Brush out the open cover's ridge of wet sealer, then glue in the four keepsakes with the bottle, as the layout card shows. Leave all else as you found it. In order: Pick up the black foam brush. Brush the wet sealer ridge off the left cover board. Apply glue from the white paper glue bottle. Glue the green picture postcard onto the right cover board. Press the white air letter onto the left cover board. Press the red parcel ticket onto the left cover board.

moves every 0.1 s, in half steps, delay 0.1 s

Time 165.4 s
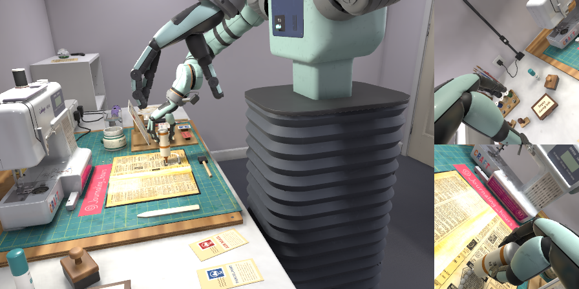C521 R456583493500600500403500476025t513518604i518555606m503556605e488525571 L489524361500600500597500523081t513510603i518411604m503411605e583472346

R488496551
R490498553
R490498553
R492498551t502512498m500495499e511470533
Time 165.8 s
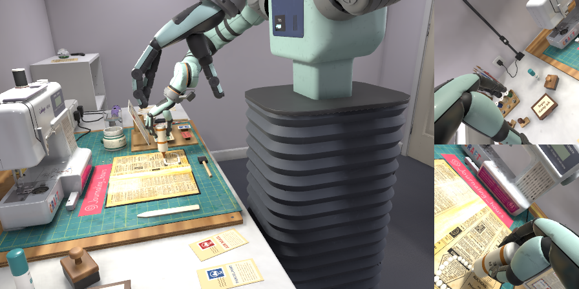C521 R453583503500600500403500476025t513518604i518555606m503556605e490520579 L490523361500600500597500523081t513510603i518411604m503411605e584472346

R498498546
R512496531
R527494516
R524484502
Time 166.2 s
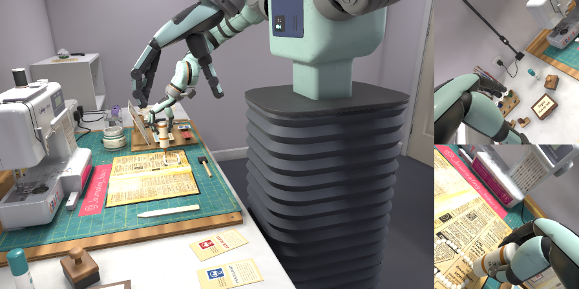C521 R453583512500600500403500476025t514518605i518555606m503556606e493515586 L489523361500600500597500523081t513510603i518411604m503411605e584472346

R511474489
R511480461
R517492434
R526498416e473548432
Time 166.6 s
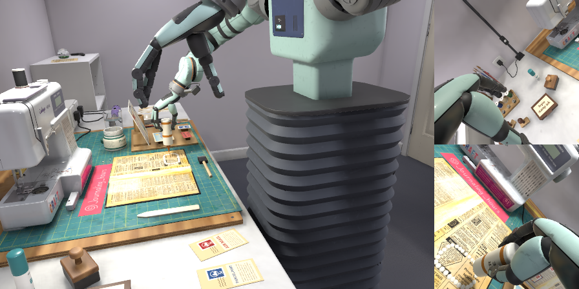C521 R457579506500600500403500476025t514518605i518555606m503556606e493516585 L490523361500600500597500523081t513510603i518411604m503411605e583472346

R529498403e472552418
R528498398e477554408
R530498397e482550403
R530498399e488544401
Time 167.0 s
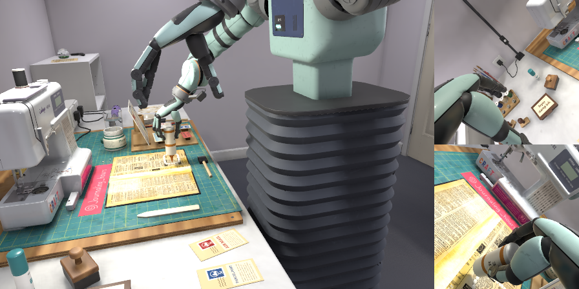C521 R463580484500600500403500476025t514518605i518555606m503556606e487528568 L490523361500600500597500523081t513510603i518411604m503411605e583472346

R527498406e495538404
R522500422e500526420
R520504442e503518440
R516508471e506512467
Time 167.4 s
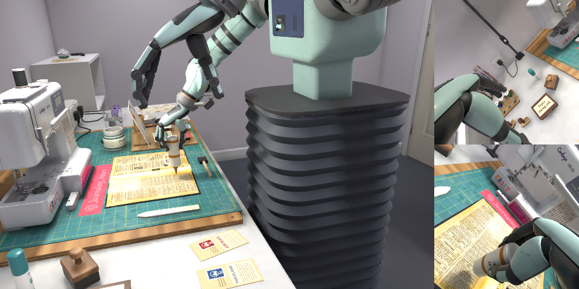C521 R468580465500600500403500476025t514518605i518555606m503556606e486536547 L490524361500600500597500523081t513510603i518411604m503411605e583472346

R515512491e505508488
R520506494t500512497m501496498
R525500488
R524498472
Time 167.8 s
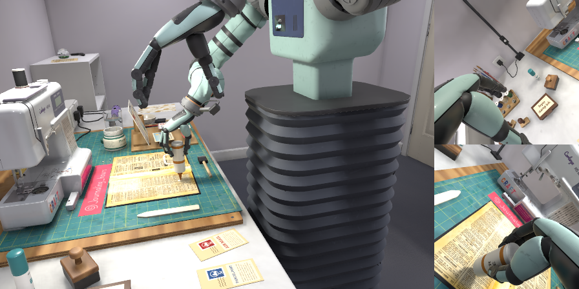C521 R472583461500600500403500476025t514518605i518555606m504556605e487538542 L490523361500600500597500523081t513510603i518411604m503411605e583472346

R517498459
R512496451
R508496453
R491496467e493490464
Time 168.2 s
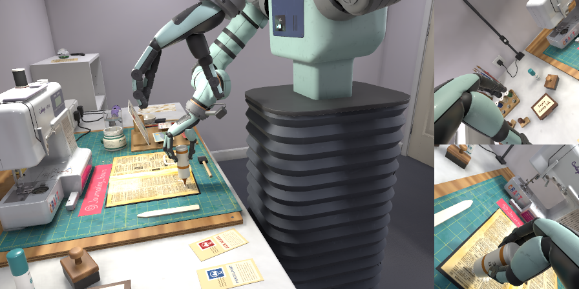C521 R475583451500600500403500476025t513518604i518555606m504556605e490541533 L490524361500600500597500523081t513510603i518411604m503411605e583472346

R473496482e482482479
R466496499e482482495
R467496511
R476496530
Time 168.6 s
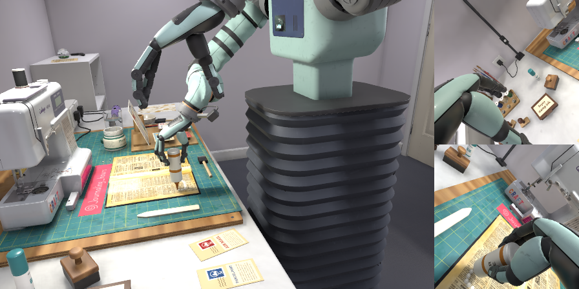C521 R469583448500600500403500476025t513518604i518555606m504556605e487538528 L490523361500600500597500523081t513510603i518411604m503411605e583472346

R487496545
R490496553
R494498553
R505498540e499494534
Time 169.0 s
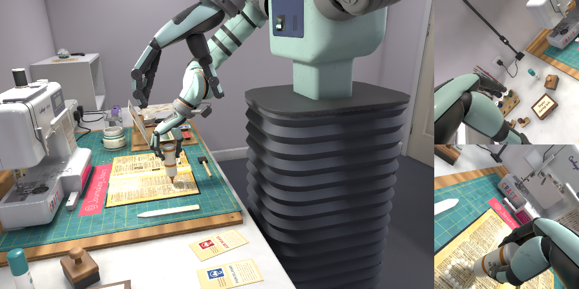C521 R466583457500600500403500476025t513518604i518555606m504556605e486537537 L490523361500600500597500523081t513510603i518411604m503411605e583472346

R514494525
R513482511
R506474504
R502480502
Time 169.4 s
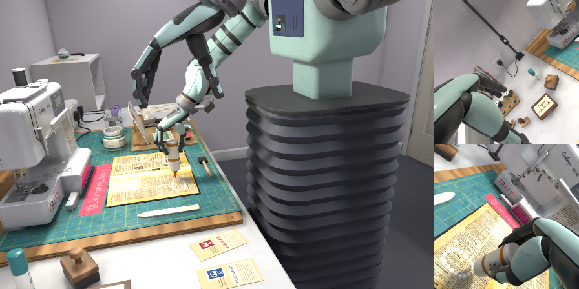C521 R468581462500600500403500476025t513518604i518555606m504556605e486537543 L490523361500600500597500523081t513510603i518411604m503411605e583472346

hold
hold
hold
R484498495
R461498487
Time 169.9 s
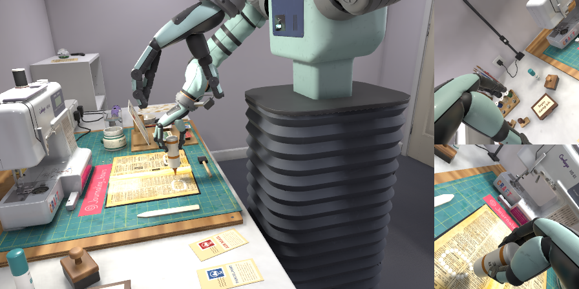C521 R468579462500600500403500476025t513518604i518555606m504556605e486536543 L490523361500600500597500523081t513510603i518411604m503411605e583472346

R436498479
R418498472e469466468
R409498469e469462460
R407496469e475466456
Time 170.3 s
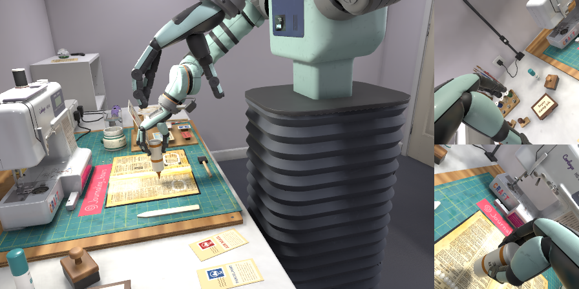C521 R454580457501600500403501476025t513518604i518555606m504556605e481531537 L490523361500600500597500523081t513510603i518411604m503411605e583472346

R416496472e480470455
R428498475
R453506484
R477514490
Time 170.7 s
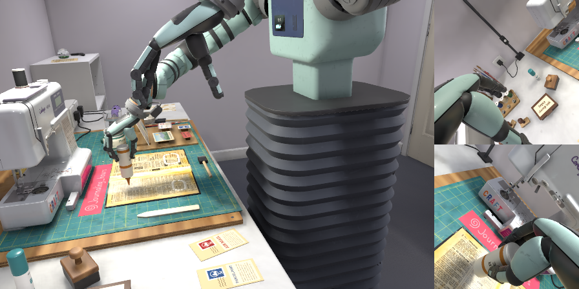C521 R436580450501600500403501476025t513518604i518555606m504556605e477525528 L489523361500600500597500523081t513510603i518411604m503411605e583472346

R494510480
R507502467
R513496459
R513494457
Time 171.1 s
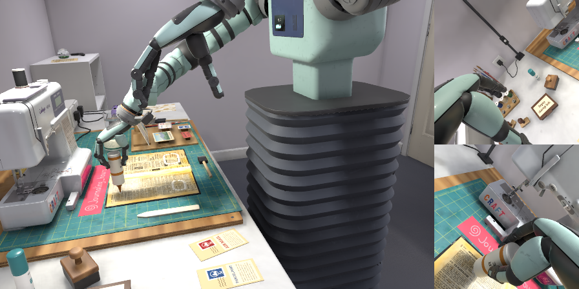C521 R433583445501600500403501476025t513518604i518555606m504556605e478525521 L490523361500600500597500523081t513510603i518411604m503411605e584472346

R508486471
R503478492
R500480520
R492486547e485496543
